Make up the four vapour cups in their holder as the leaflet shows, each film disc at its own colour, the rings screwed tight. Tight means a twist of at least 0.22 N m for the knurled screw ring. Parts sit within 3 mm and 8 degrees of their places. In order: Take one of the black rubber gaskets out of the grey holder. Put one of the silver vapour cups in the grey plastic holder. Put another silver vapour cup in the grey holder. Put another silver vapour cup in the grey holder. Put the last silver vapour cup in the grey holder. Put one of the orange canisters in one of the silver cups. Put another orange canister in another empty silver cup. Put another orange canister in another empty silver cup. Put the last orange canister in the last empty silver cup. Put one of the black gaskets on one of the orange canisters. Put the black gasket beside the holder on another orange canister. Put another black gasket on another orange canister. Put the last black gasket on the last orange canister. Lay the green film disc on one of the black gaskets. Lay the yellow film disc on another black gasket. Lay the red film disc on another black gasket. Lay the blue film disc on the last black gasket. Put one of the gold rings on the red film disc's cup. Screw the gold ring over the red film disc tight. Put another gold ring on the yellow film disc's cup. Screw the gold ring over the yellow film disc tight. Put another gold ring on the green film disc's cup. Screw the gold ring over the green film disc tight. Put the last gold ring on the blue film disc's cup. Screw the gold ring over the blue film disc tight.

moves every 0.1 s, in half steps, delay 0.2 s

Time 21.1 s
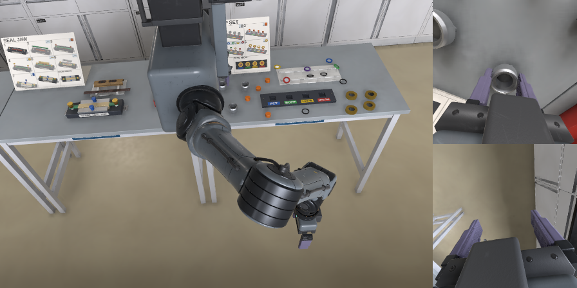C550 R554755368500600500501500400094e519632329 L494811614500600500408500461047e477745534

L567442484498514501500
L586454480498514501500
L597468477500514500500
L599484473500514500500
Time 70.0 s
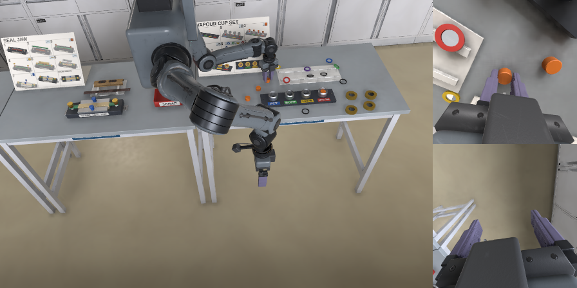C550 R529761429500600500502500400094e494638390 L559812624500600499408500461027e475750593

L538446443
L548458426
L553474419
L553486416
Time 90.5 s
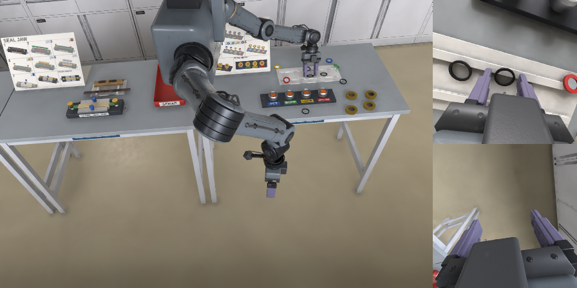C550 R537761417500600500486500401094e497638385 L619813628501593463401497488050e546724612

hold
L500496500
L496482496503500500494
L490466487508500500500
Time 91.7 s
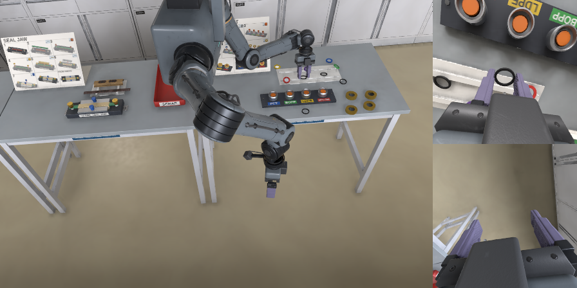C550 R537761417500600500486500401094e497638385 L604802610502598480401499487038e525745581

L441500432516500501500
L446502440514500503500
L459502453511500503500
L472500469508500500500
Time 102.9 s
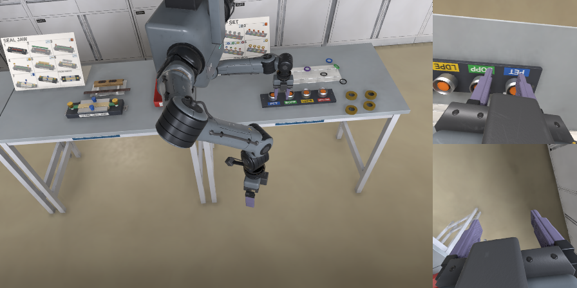C550 R518761407500600500469500405094e472638383 L571800569500600500400500510046e481750578

B499501433
B500500441
B500500451
B500500463
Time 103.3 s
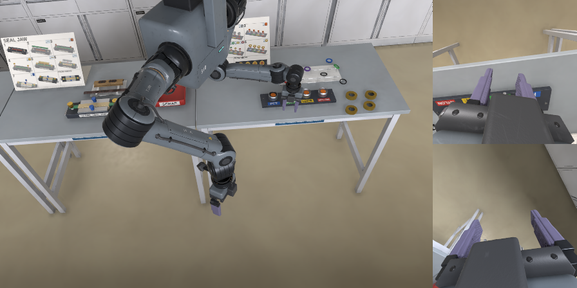C550 R488761400500600500447500415094e435638387 L579800545500600500406500533046e495751574

B500500477
hold
hold
hold
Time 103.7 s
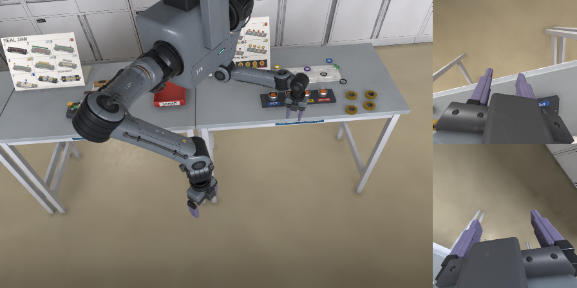C550 R477761399500600500439500421094e425638390 L580800534500600500409500542046e498751572

hold
hold
L516500515498492499500
L536500533499484498500
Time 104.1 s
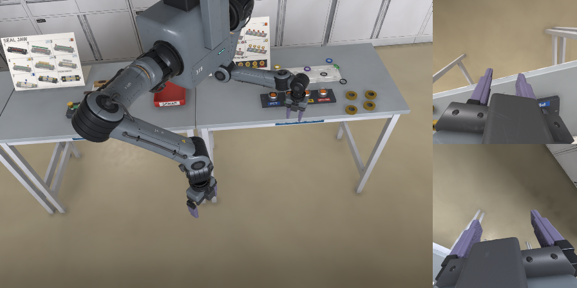C550 R477761399500600500439500421094e426638390 L580800535500600500409500542046e498750572

L560500553497478495500
L576500568495474495500
L581500573495472495500
L583498574495472495500
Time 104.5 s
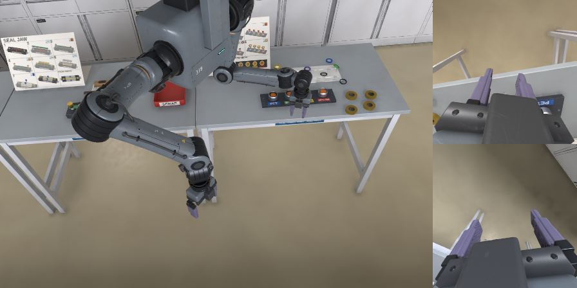C550 R477761399500600500439500421094e426638390 L588800541502600499405502532046e501751569

L582498576495472495500
L583498574495470496500
L585500574497470497500
L585500574497472495500
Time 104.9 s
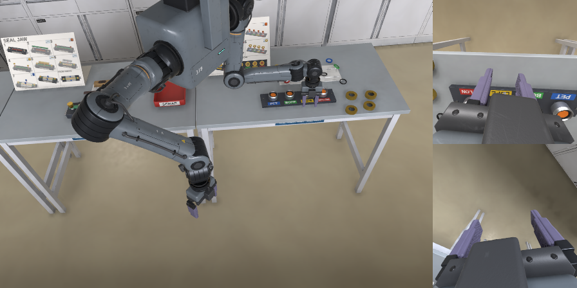C550 R477761399500600500439500421094e425638390 L605800558506600495401506511046e512752561

L582498576495472495500
L580498575493470496500
L582498576493470496500
L582498576495472496500
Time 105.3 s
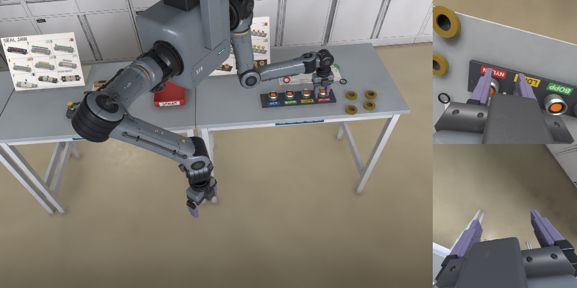C550 R477761399500600500439500421094e425638390 L623800574509599492401509489046e529751561

L583500574494472498500
L583500574492472498500
L583504574493472496500
L581510573493472496500
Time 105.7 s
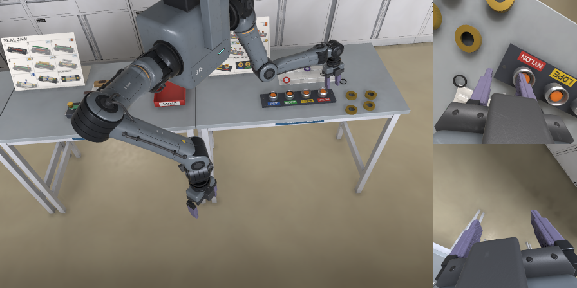C550 R477761399500600500439500421094e425638390 L641801591513599489406509467046e549746566

L574520569492472498500
L564528560494472498500
L543534539494476498500
L520532518494482498500
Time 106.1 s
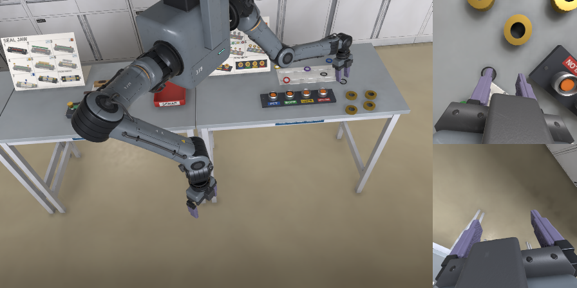C550 R477761399500600500439500421094e425638390 L658803607517597486415507447046e568734576

L507520506498490499500
L501508502
hold
hold
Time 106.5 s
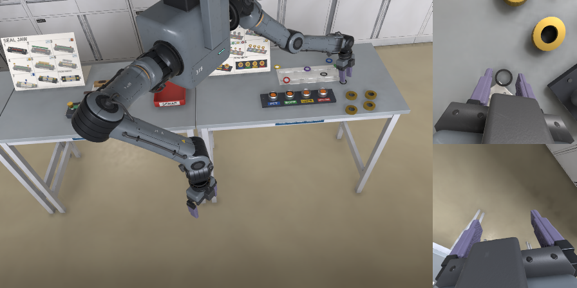C550 R477761399500600500439500421094e425638390 L664809612520597485424506436046e577724584

L500514500504484501504
L502528501509466505500
L500528500511460505500e515488485
L501518504512462503500
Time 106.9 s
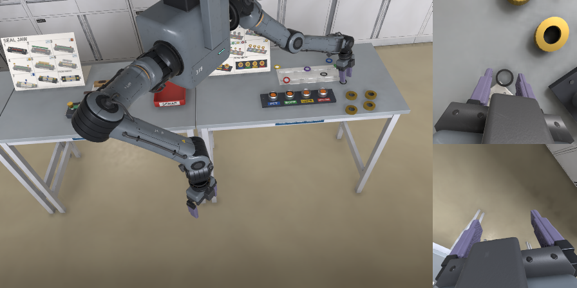C550 R477761399500600500439500421094e426638390 L664810613520597487427506432046e576725584

L499510502506476502500
L499504502502492501500
hold
hold
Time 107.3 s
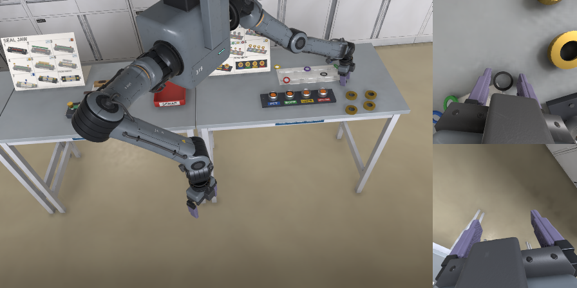C550 R477761399500600500439500421094e426638390 L664815613519598498446509416050e579723581

hold
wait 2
L500500500500500500484
hold
hold
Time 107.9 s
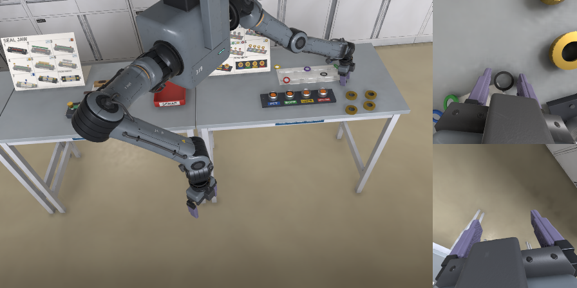C550 R477761399500600500439500421094e426638390 L664815613520598499446510416050e579722582

hold
hold
hold
L499490498500500500494
L493472494498500499500
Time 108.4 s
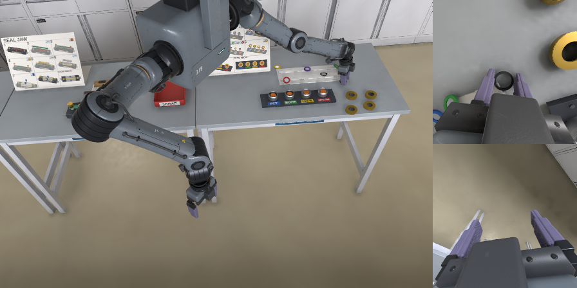C550 R477761399500600500439500421094e426638390 L664815613520598499446510416038e579722582

L480458484496502499500
L459452469494502498500
L440456456492500500500e434560441
L428468448492500500500
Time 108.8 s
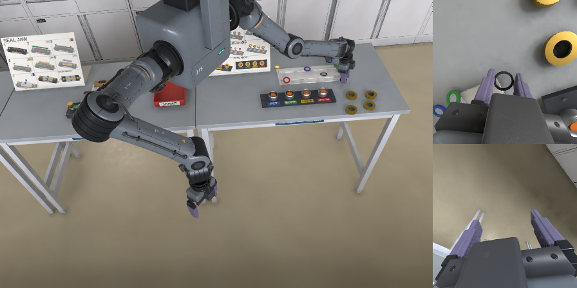C550 R477761399500600500439500421094e426638390 L663809612520598497446509416038e574729576

L427480444492500500500
L423490443492502500500
L423496443492502500500
L428500446492500500500
